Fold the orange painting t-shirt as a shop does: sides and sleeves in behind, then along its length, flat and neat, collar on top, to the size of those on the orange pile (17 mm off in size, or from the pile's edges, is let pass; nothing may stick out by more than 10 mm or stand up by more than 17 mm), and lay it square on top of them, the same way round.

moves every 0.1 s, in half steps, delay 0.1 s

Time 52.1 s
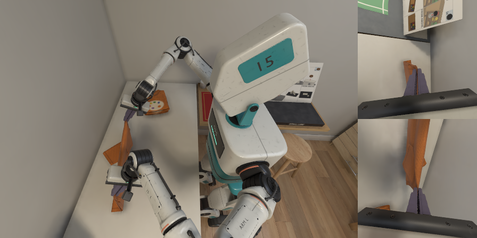C550 R430671399449586508414450493003e504598455 L438671303450586489414449492005e515608249

R537534503501500496500 L537536503500500494500
R537536503500500494500 L537536503
R537536503500500494500 L537536503501500496500
R537536503500500494500 L536536502500500494500
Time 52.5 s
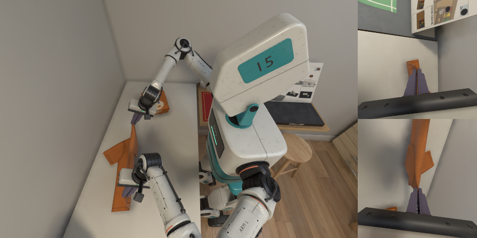C550 R438679400452587508412453492003e504600458 L447679304453587489413452492005e515610247

R537538503e496518510 L536536502500500494500
R536538502501500496500e492528512 L536536502500500494500
R536536502500500494500e494526510 L536536502501500493500
R533536502500502494500 L534538504
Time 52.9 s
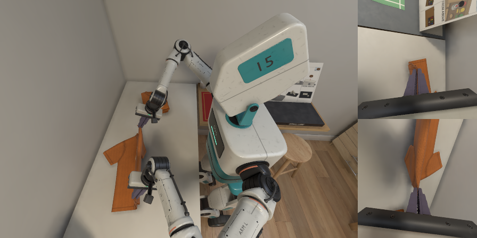C550 R446688400455589508411455492003e504604461 L455687305456589489411455492005e516613245

R533536502501500493500 L533536502501500496500
R534536504501500493500 L533534502500500494500
R533534502500500494500 L533534502501500493500
R533532502500500494500 L533534502501500493500e499506499
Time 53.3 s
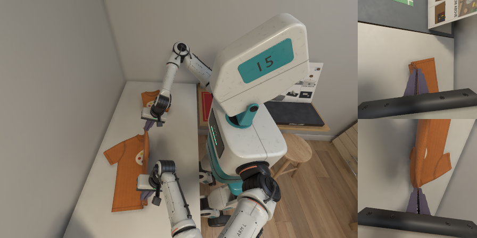C550 R455697401459591509409460492003e502608462 L463697306460591489409459492005e515617244

R531532504500500494500e496520507 L533532502500500494500
R531530504501500496500e494530510 L530530502500502494500
R530528502501500493500e493526507 L530528502500502494500
R528526501 L530528502501500496500
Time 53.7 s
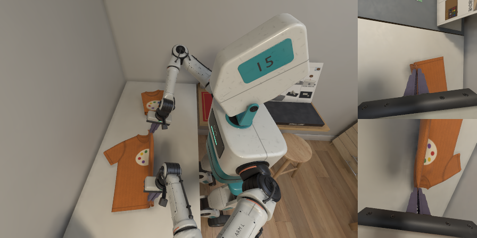C550 R462704402463592509407463492003e501613464 L470704306464593490407464492005e515618244

R530526502500500494500 L530526502501500496500
R529526504500502494500 L528524501501500493500
R527524503501500493500 L527522503
R527522503 L527522503500500494500
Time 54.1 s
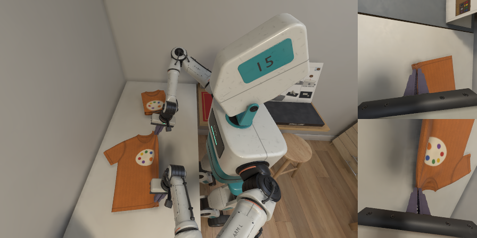C550 R467709402466594509406467492003e501615464 L476709307468594491406467492005e514620244

R527518503501500496500 L526520501500500494500
R526518501500502494500 L526518501500500494500
R524518503500500494500e499516504 L523516501501500496500
R523516501501500496500e496522504 L523516501501500496500
